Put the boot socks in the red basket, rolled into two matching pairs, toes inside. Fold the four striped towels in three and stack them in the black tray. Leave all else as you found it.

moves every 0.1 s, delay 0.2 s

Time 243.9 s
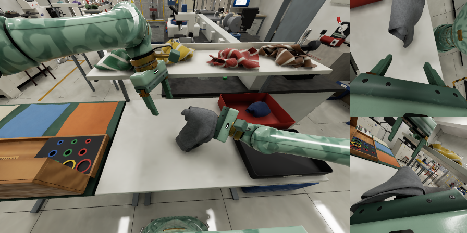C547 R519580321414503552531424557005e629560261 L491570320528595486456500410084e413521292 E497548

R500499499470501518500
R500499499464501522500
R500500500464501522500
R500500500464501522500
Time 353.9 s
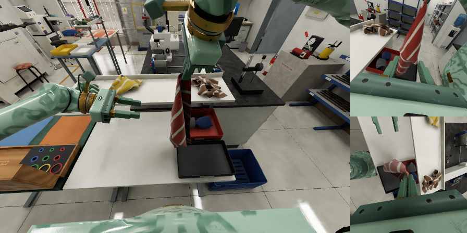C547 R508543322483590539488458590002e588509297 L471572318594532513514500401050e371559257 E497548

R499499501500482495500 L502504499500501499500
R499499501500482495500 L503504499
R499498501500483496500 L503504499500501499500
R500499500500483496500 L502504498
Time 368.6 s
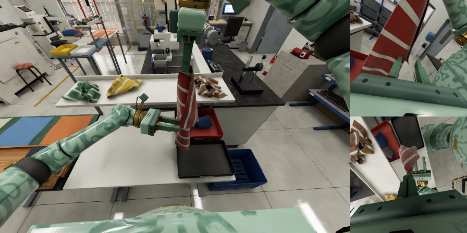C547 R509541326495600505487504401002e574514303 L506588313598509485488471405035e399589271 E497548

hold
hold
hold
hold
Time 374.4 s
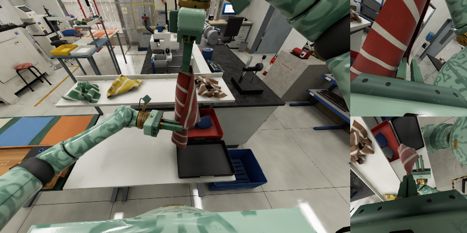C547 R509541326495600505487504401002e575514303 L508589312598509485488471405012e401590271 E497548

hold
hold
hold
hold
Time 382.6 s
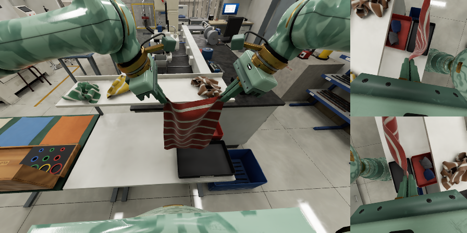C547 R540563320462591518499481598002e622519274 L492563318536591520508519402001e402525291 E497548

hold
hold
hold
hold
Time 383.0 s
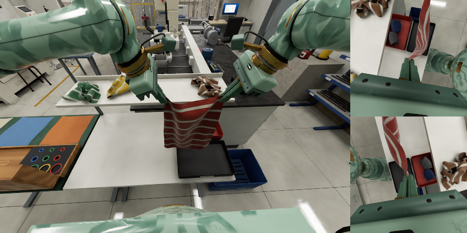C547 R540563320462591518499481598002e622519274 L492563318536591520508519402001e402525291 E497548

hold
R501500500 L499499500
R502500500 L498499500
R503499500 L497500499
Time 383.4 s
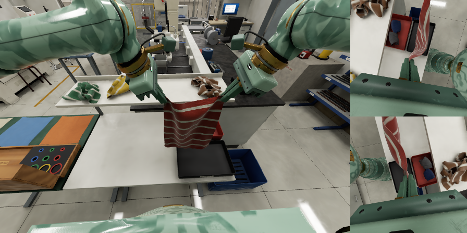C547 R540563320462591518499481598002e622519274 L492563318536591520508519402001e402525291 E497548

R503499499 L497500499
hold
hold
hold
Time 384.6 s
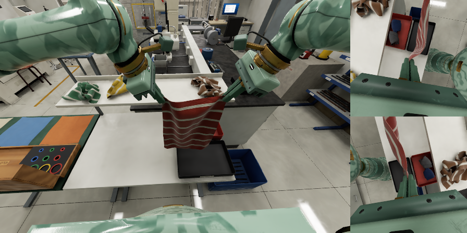C547 R542563320462591518499481598002e623520273 L490563318536591520508519402001e401525290 E497548

L500499500
hold
hold
hold
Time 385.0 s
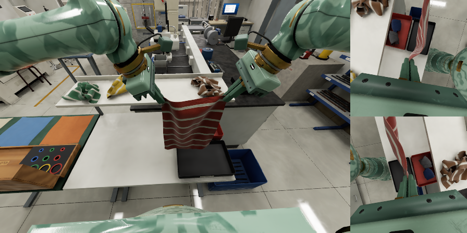C547 R542563320462591518499481598002e623520273 L490563318536591520508519402001e401525290 E497548

hold
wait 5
R501499500 L498500499
R502499500 L497500499
R503500500 L497500499
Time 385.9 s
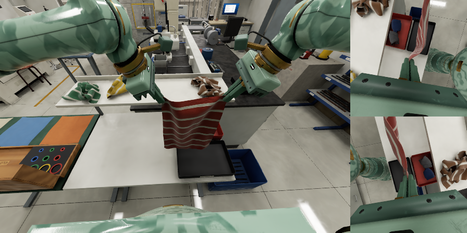C547 R542563320462591518499481598002e623520273 L490563318536591520508519402001e401525290 E497548

R503500499 L497499500
hold
hold
hold
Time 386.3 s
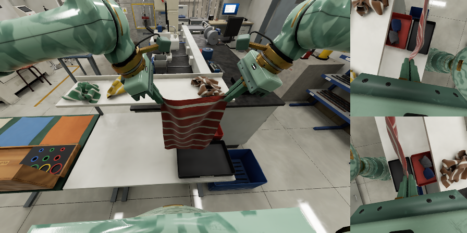C547 R543563320462591518499481598002e624521272 L489563318536591520507519402001e400525290 E497548

hold
hold
hold
hold
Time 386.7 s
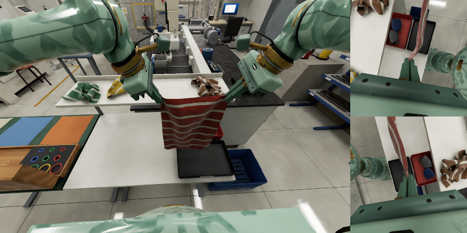C547 R543563320462591518499481598002e624521272 L489563318536591520508519402001e400525290 E497548

R501499500 L499500499
hold
R501500500
R501500499 L499499500
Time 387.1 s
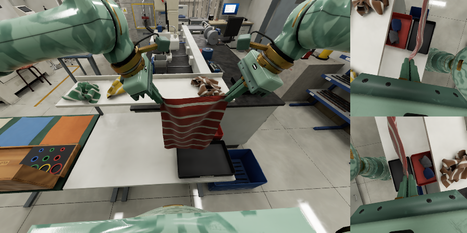C547 R543563320462591518499481598002e624521272 L489563318536591520508519402001e400525290 E497548

hold
hold
L500500499
hold
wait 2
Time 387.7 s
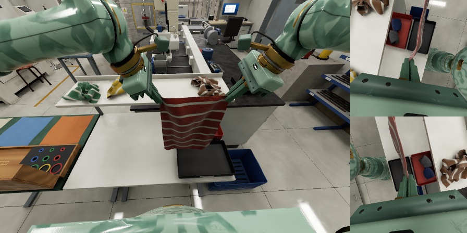C547 R543563320462591518499481598002e624521272 L489563318536591520508519402001e399525290 E497548

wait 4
R497500498499500500500 L497500497
R493501495498500500500 L493500494499500500500
R487502489497500499500e493492506 L486501490497500501500
R482502485496499498500e489488509 L481502486495501501500
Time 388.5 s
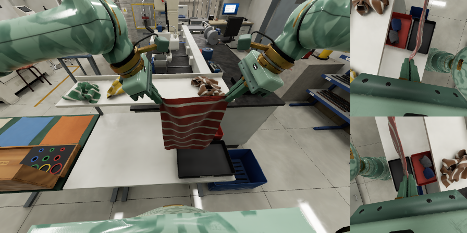C547 R543563320462591517499481598002e624521272 L488563318536591520508519402001e399525289 E497548

R478502483495499498500 L478503483494501501500
R477503482494499499500 L477503482494501501500
R477503482494499499500 L476503483494501502500
R477503482494499498500 L477503482494501502500
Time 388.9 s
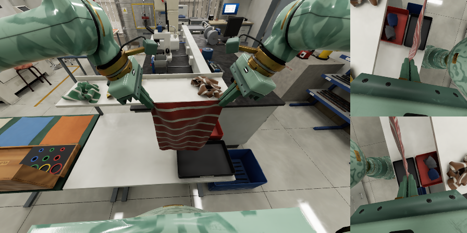C547 R536564315464593512498487599002e620516276 L481564313536592515507513401001e393526285 E497548

R477503482494499498500 L477503482494501502500
R477503482494499498500 L476503482494501502500
R477503482494499499500 L476503482494501501500
R477503482494499499500 L477504482494501501500
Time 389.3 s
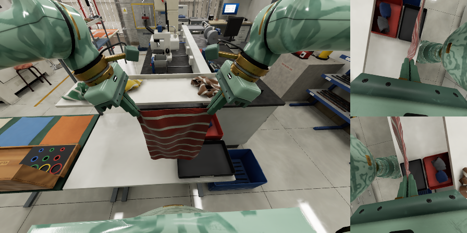C547 R526565308466594503496495600002e612512282 L471565305534594506505505400001e385527279 E497548

R478505482494499499500 L478505482494501501500
R479506482495499499500 L478506483494501501500
R480508482495499499500 L479508483495501501500
R481509483496500499500e480495510 L481510483496501501500
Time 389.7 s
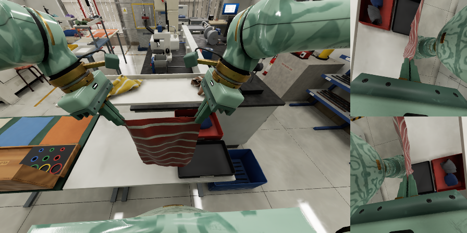C547 R515567299469595494495505600002e602509289 L460567297532595497504496400001e377529269 E497548

R482510483496500500500e481497509 L482510483496501500500
R482511483496499500500e482499510 L482510483496501500500
R482511483496499500500 L481511483496501500500
R482510483496499500500 L481511483495501500500
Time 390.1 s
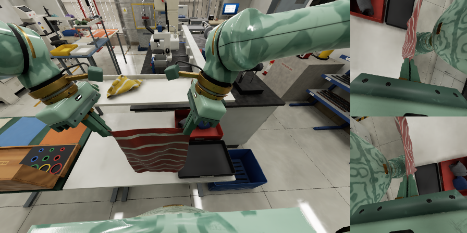C547 R507571292470595488494511599002e593507294 L452571290532594491503490401001e371533260 E497548

R482510483496500500500 L482511483495501500500
R482510483495500500500 L482510484496500501500
R483511484495499500500 L483511484496500501500
R484511486496499500500 L484511485496501500500
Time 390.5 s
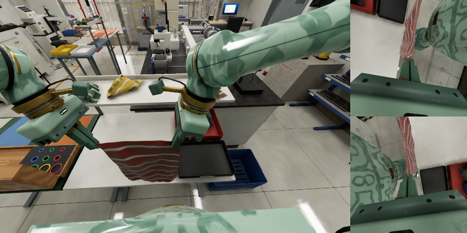C547 R500576286470594483493516599002e587508297 L445576284532594485501484401001e367535253 E497548

R487512488 L486511488497501500500
R490512491499500500500 L489512491
R493512494 L493513494
R496512497 L496512496
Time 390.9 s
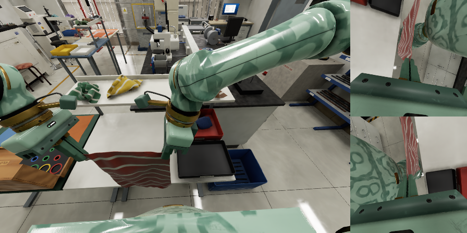C547 R493581280471593478493521598002e578510301 L438581278532593481501479402001e364538244 E497548

R498509498 L497509498
R499506499 L498506499
hold
hold
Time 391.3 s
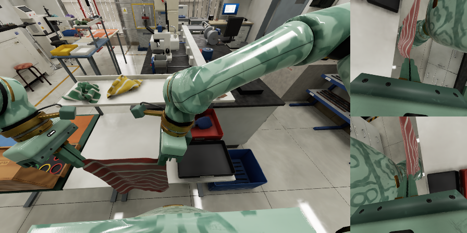C547 R491586279471593477493521597002e574513302 L436586276532593480501479402001e363540240 E497548

hold
hold
hold
L501500500499500500500
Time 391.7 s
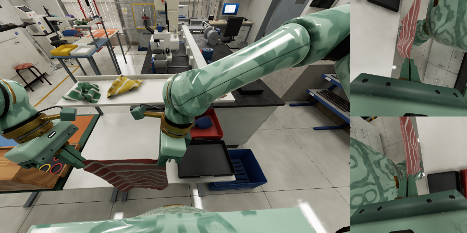C547 R491586279471593478493521597002e574513303 L435586276532593480501479402001e363540240 E497548

hold
hold
L501499500
hold
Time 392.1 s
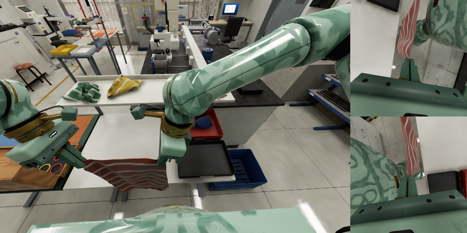C547 R491586279471593478493521597002e574513303 L436587276532593480501478402001e363540241 E497548

hold
hold
hold
hold
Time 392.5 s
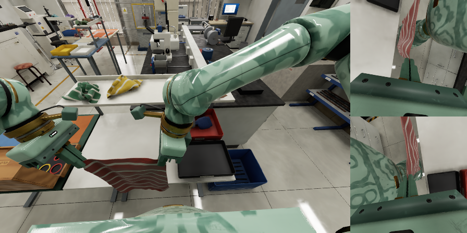C547 R491586279471593478493521597002e574513303 L436586277532593479501478402001e364540241 E497548

hold
R500500499
hold
hold
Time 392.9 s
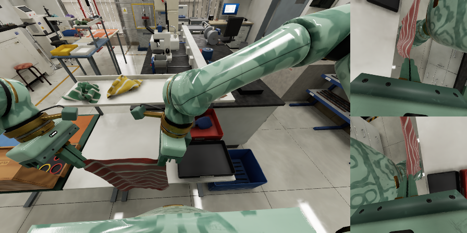C547 R491586279471593478493521597002e574513303 L436586277532593480501478402001e364540241 E497548

hold
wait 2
R500502500 L500503500
R500506501 L500506500501500500500
R500512501501500500500 L500512501
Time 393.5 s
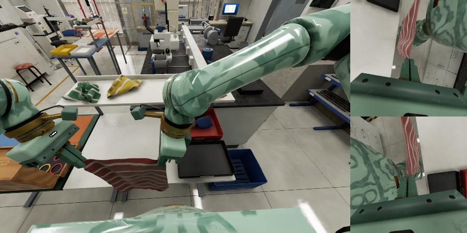C547 R491586278471593478493521597002e574513303 L436586277532593480501478402001e364540241 E497548

R500517502 L500517502501500500500
R500519503502500501500 L499520503502500500500
R500519505502501501500 L499519505503499500500
R500516511503501500500 L500516511504499500500
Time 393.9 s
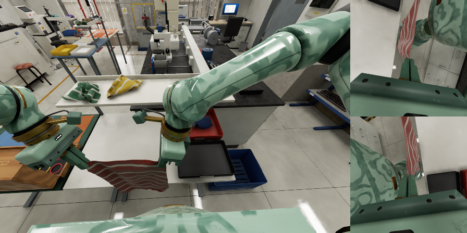C547 R490592279471593479493520598002e573517304 L436592277532593481501479402001e363542241 E497548

R499512517504501500500 L500511517504499500500
R499507524506501500500 L499507523505499500500
R499503528507501501500 L499504528507499501500
R498502530507501501500e500497499 L499502530507499501500
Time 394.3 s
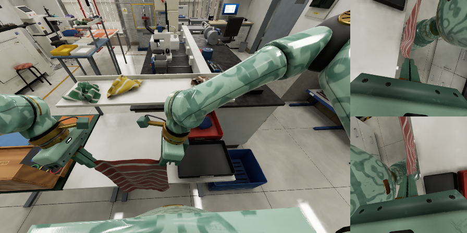C547 R490598284470594483494516598002e572520305 L436598282532594485502484401001e364543242 E497548

R498502530507501501500e501500500 L499502530507499500500
R498503530507501500500e499500500 L498503530507499500500
R499505529507501500500e500503501 L498505529507499500500e503499511
R499508527506501500500 L499508527507499500500
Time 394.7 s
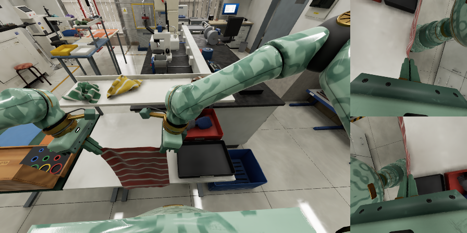C547 R490600296469595492495507600002e573520305 L435600294532595494503493400001e365544247 E497548

R499511526505501501500 L499511526506499501500
R499516524505501501500 L499516523505499501500
R499517524505501501500 L499517523505499500500
R498517523505501500500 L499518523505499500500
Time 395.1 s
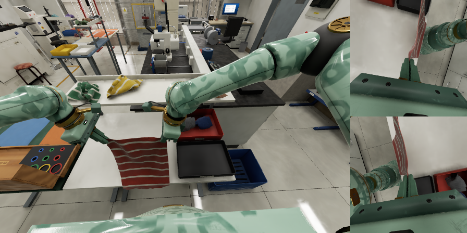C547 R489603308469595500496498600002e573522306 L435603306531595503504502400001e367544252 E497548

R498517524505501500500 L498518523504499500500
R499518523505501500500 L499518522504499500500
R499518523505501501500 L499518522505499501500
R499519522505501501500 L499519522505499501500
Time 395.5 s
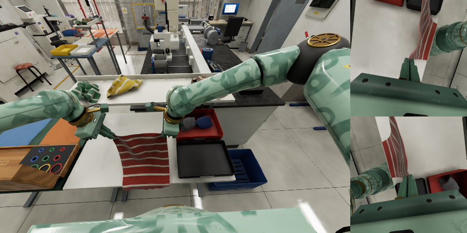C547 R489611319469595508497491600002e571530307 L434612317531595510506508401001e370549259 E497548

R499520521505501500500 L499520521505499500500
R499521519505501500500 L499521519505499500500
R499521519505501500500 L499521518506499501500
R499521519505501500500 L499522518506499501500
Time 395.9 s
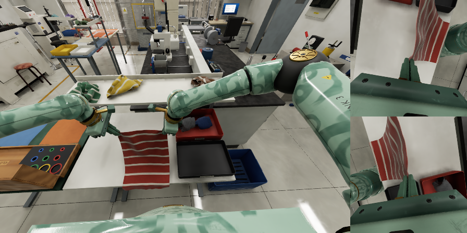C547 R488619327469594513498485599002e569535308 L434619326531594515507514401001e372552262 E497548

R499522519505501501500 L499522518505499500500
R499522518505501501500 L499522518505499500500
R499521518505501500500e490515500 L499521519505499501500
R499520518505501500500e490514499 L499521518505499501500
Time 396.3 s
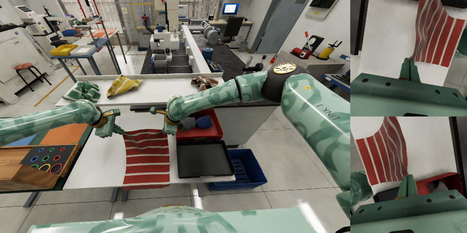C547 R488628336469593520499479598002e566543309 L433629334530593522508521403001e375557265 E497548

R499519517505501500500e493515498 L499519516504499500500
R500514512e494512499 L500514512504500500500
R500509507502500500500 L500508507
R500503504502500500500 L499503503
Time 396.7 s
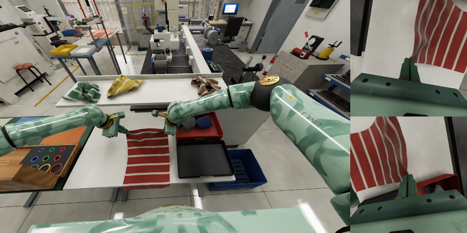C547 R488639344469591527500472596002e562551308 L433639342529591529509527404001e380563269 E497548

R500500501
hold
hold
hold
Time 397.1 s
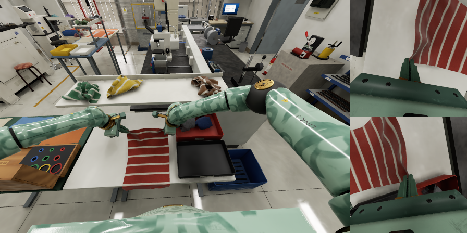C547 R488640345469591528500470596002e562552308 L433640343529591530508529405001e380564270 E497548

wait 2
R500502502 L500502501501500500500
R500506504501500501500 L500506504
R499512507502501501500 L500512508502499501500
R500517511504501500500 L500516511504499501500
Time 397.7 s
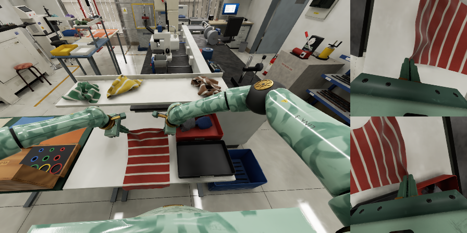C547 R488641346469591528500470596002e561552308 L433641344529591531508530405001e380564270 E497548

R499520513504501500500 L500520513504499501500
R499521514504500500500 L499521514504499500500
R499521515504501500500 L499521514504499500500
R499521514505501500500 L499521514504499501500
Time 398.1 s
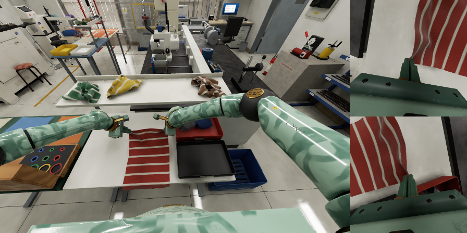C547 R487648351469589532502466594002e559558307 L433648349528590535509533406001e384568272 E497548

R500520513505501500500 L500520513504500501500
R500520513504500500500 L500520512504500500500
R499519512503501500500 L499519511504499500500
R499519510503501500500 L499519510503499501500
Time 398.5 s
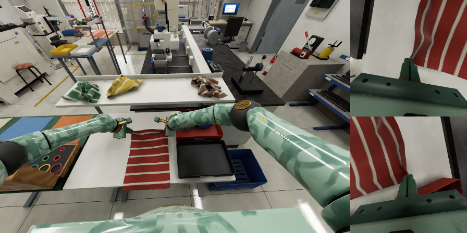C547 R487657357470587538502461592002e554566304 L433657355527588539509538408001e390574275 E497548

R499518510503500500500 L499518510503499501500
R500516509503500500500 L500516508
R499511507 L500511506502500500500
R499507504501501500512 L500507504501500500512
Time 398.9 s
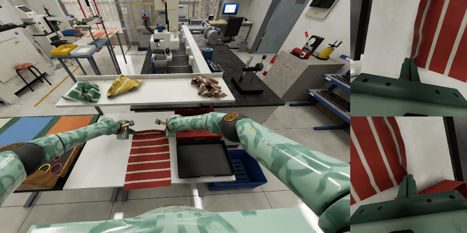C547 R487665361470586541502458591002e548574300 L432665359527586543510542410001e396580277 E497548

R500503502 L499503502
R500501501 L500500501
hold
R500499500500500500512 L500499500501500500512
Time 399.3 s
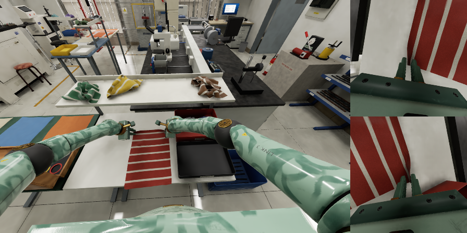C547 R487668363470586542503457590014e543579297 L432668361527586544510543410013e400582278 E497548

R500497499 L500497500
R500496499 L500496499
hold
hold
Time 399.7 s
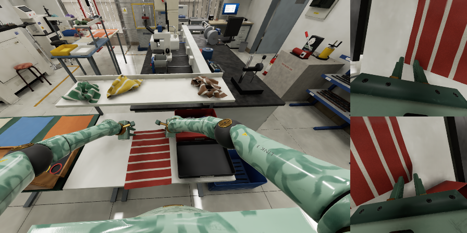C547 R487667363470586542503457590026e544578297 L432667361526585545510544411025e400582277 E497548

hold
R501497498 L500497499
R501493497500500500503 L500493497499500500503e494492501
R502487496e511484510 L499487495
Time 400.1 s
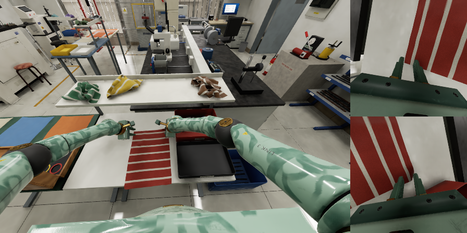C547 R487667363470586542503457590026e544578297 L432667361527585545510544411025e399582277 E497548

R503482493499500500500e514479512 L499483493
R503480489e518478512 L499480489
R503481485498499500500e518479511 L499480485498500500503
R502484477496499498500 L500483478496500501500
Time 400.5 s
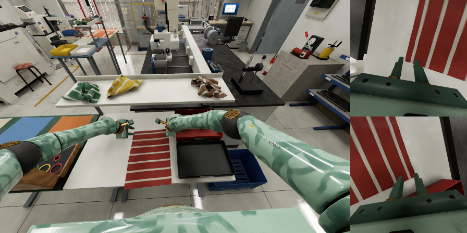C547 R488662361470586542503457590029e548572301 L432662359526586544510543410028e395578277 E497548

R502486470493500497504 L501486470493501503500
R502488463492500496500 L501489464492501503500
R503490459492499495500 L502490460491501503500
R502493457491499495500 L503493458491500504500
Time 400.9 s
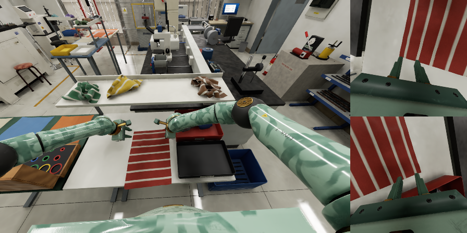C547 R488655350472589536502463593033e555564305 L432655348524589538509537408031e387572273 E497548

R502495458491499495500 L503495459491500504503
R501499460490499495500e496490502 L503499461490501504500
R501503461489499495503 L503503461488501503504
R500507462488500495500 L503506462488501504500
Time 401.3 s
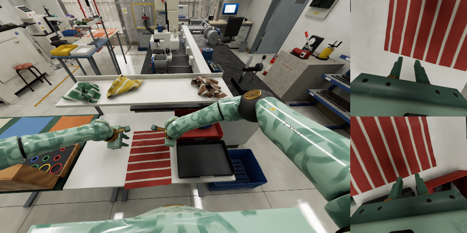C547 R489652333478594525499474597033e558559307 L432652331519594527507526404034e381568268 E497548

R501508463489500495500 L503508463488501504500
R500508465489499495500 L504509466489501503500
R500507468490499495500 L504508469490500503500
R500506476493499496500 L503506476492500503500
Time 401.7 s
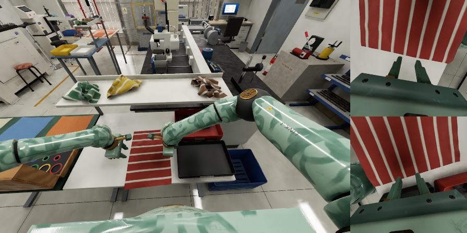C547 R489655318485598509497490599036e555558307 L434655316514598510505510401035e379567266 E497548

R500503485495499498500 L501503485495500502500
R501501493 L500501493
L500500497499500500500
hold
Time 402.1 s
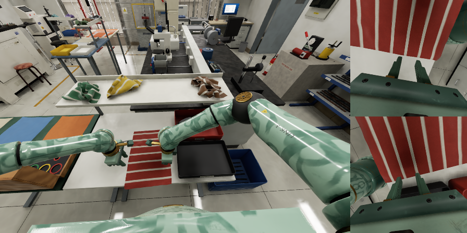C547 R489657309489599499495500600036e553560306 L434658307511599501505500400035e379568266 E497548

hold
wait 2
R500502500500500499500 L501502500500500501500
R501506501 L502505500
R503511503500499497500 L502511499500499503500e507504507
